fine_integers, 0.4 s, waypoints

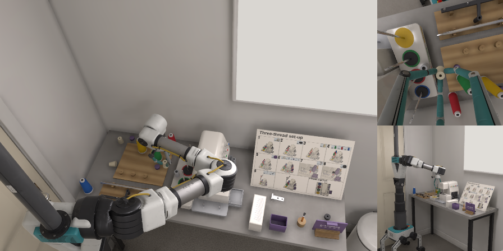R 495 -219 886, 0 0 -100, 79 61 0, 19, tips 0 -15 199, 14 9 199, -14 9 199. Base. Camera -418 -512 2281, 63 11 -77, 6 -99 -9
49516,-21938,88569,13870,28168,55,1928,0,-1478,19890,1417,937,19913,-1389,866,19909,0,0,0

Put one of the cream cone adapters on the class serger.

55322,-30272,96971,17989,25646,48,431,0,-133,19453,-184,-263,19213,111,-234,19209,6,-9,0
